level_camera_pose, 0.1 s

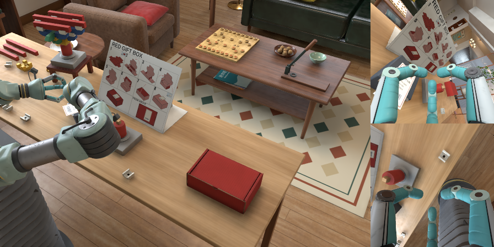R -308 885 909, 10 99 14, -59 17 -79, 39, tips 0 -28 133, 24 13 133, -24 14 132. L -508 874 1210, 90 17 41, 16 -99 7, 21, tips 0 19 132, 16 -9 132, -16 -9 133. Base. Camera 1806, 0 67 74, 100 0 0
R423721477510599514441517421039t500500500i500500500m500500500 L373719552590517541516401507021t500500500i500500500m500500500 B500500500

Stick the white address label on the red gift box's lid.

R423721477510599514441517421040 L369722552591517538516402506021
